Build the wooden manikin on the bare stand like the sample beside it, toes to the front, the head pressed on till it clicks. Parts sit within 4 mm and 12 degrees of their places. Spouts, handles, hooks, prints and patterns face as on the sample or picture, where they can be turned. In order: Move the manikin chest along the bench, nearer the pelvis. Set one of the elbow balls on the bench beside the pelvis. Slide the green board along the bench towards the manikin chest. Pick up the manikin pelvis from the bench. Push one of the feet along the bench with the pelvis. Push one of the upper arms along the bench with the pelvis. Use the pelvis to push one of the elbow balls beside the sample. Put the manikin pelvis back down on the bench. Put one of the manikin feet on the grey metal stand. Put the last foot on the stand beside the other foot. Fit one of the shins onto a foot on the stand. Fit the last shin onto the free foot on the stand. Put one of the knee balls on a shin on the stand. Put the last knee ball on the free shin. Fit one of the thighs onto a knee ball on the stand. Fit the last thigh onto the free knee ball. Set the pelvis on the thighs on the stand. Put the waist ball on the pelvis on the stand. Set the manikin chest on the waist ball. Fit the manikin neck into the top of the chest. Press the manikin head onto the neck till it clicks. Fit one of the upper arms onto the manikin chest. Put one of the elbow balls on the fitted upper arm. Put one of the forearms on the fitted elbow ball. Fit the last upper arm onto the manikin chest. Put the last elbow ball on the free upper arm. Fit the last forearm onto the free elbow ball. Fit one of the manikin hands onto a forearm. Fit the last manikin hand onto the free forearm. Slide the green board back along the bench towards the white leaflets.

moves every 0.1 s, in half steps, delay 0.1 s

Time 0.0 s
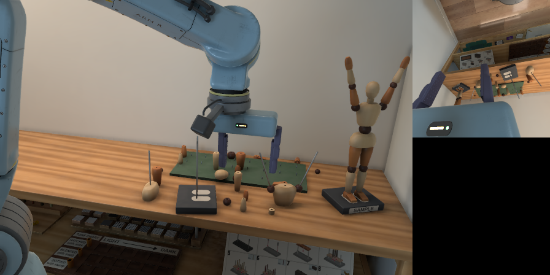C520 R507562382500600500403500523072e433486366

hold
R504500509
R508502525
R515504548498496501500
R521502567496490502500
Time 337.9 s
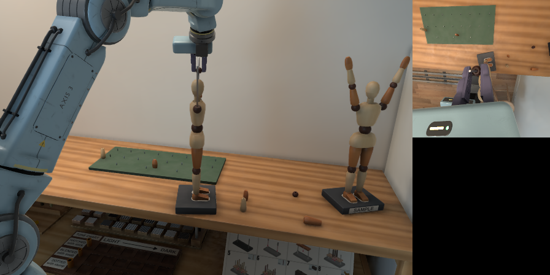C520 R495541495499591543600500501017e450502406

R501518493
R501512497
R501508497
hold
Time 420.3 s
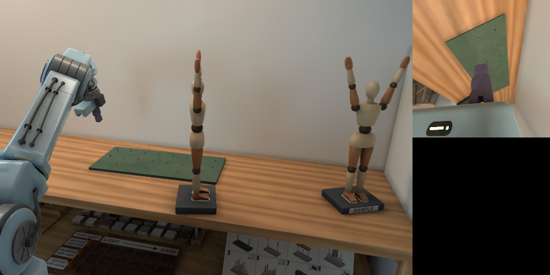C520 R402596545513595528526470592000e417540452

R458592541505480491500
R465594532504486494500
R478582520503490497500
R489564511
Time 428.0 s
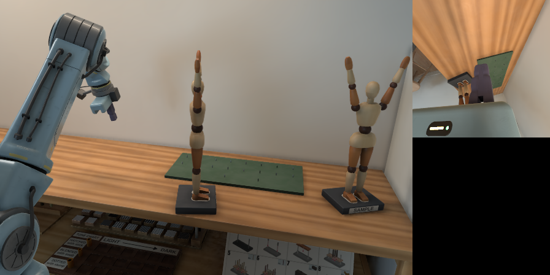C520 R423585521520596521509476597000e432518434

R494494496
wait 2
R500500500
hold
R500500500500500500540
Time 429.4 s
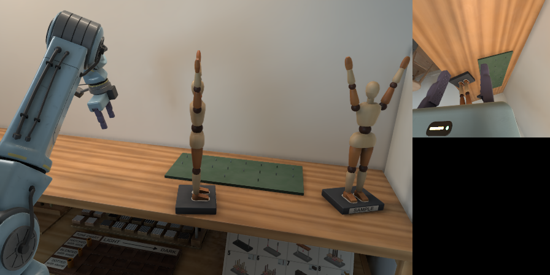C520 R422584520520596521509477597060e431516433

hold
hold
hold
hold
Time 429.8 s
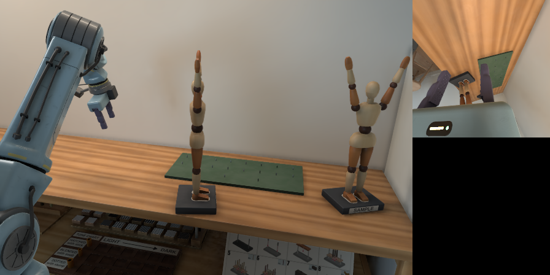C520 R422584520520596521509477597060e431516433

hold
hold
hold
hold
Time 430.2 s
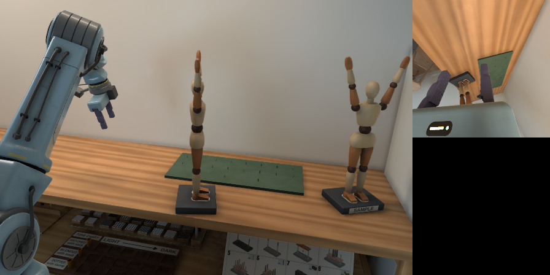C520 R422584520520596521509477597060e431516433

done
